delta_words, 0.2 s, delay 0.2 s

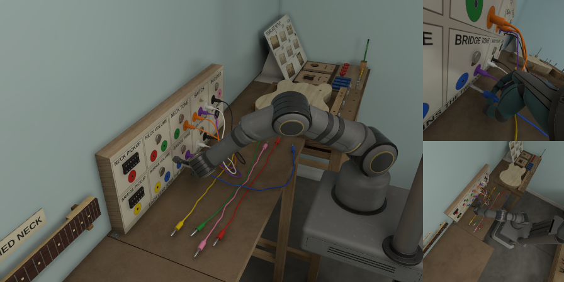R -66 767 1025, -35 87 35, 44 -17 88, 4, tips 15 26 91, 16 47 92, 6 38 52. Base. Camera 797, -1 53 84, 100 2 0

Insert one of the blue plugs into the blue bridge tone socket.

R left 17 away 8 tipaway 0 close 4t501508497i501493496m500499501 B500500500
